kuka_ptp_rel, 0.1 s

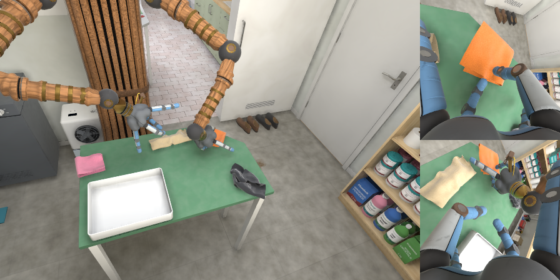R joints 32 76 -117 115 56 -27 86, 525 149 1062, 7 71 -70, 98 9 19, 28, tips 0 -24 179, 144 0 160, 0 24 179, -146 0 158. L joints 47 72 -130 86 72 -93 3, 489 438 883, -44 50 -74, -49 56 67, 25, tips 0 22 179, 146 0 157, 0 -22 179, -146 0 157. Torso joints 554. Base. Camera 1378 15 1860, -64 30 -70, 34 94 9

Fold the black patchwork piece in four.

R: GRIP(28.3)
L: PTP_REL {A1 0.65, A2 0.28, A3 0.56, A4 0.68, A5 0.04, A6 0.47, A7 0.17}
L: GRIP(24.6)
